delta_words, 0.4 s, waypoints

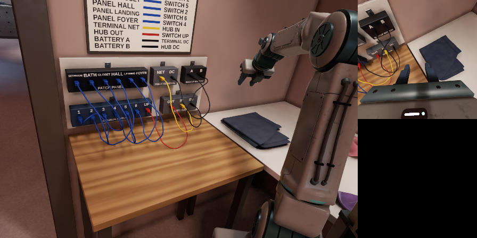R 303 251 891, -6 74 67, 100 1 8, 40. Base. Camera 555, 5 45 89, 99 -11 0

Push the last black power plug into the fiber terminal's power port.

done
